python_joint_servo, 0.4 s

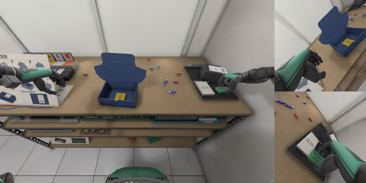R joints 27 65 -15 81 62 -56 -11, 546 -524 909, 4 -17 -98, 99 12 2, 34, tips 15 20 124, 23 69 125, 6 69 126, -10 41 57, -22 41 52. L joints 11 32 28 123 55 -95 -15, 439 361 1014, 13 -5 -99, -93 34 -14, 30, tips 15 -24 124, 21 -69 125, 4 -70 125, -12 -70 122, -28 -72 110. Torso joints 281. Base. Head 0 42. Camera 120 0 1335, 68 0 -73, 0 -100 0
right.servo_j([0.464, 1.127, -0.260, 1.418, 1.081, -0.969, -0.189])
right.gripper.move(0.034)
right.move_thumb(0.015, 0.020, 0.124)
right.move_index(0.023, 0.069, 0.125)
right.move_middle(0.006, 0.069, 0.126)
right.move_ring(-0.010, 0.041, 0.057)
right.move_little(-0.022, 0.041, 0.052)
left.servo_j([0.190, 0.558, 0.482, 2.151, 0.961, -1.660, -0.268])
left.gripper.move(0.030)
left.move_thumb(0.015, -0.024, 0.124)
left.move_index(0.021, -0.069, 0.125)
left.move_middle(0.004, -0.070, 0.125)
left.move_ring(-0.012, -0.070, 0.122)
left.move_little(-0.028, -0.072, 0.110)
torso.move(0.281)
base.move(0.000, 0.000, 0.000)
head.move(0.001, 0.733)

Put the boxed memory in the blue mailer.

right.servo_j([0.428, 1.122, -0.284, 1.674, 1.086, -1.018, -0.169])
right.gripper.move(0.019)
right.move_thumb(0.016, 0.037, 0.121)
right.move_index(0.023, 0.062, 0.123)
right.move_middle(0.005, 0.059, 0.122)
right.move_ring(-0.010, 0.042, 0.057)
right.move_little(-0.022, 0.042, 0.051)
left.gripper.move(0.031)
left.move_index(0.022, -0.069, 0.126)
left.move_middle(0.004, -0.069, 0.125)
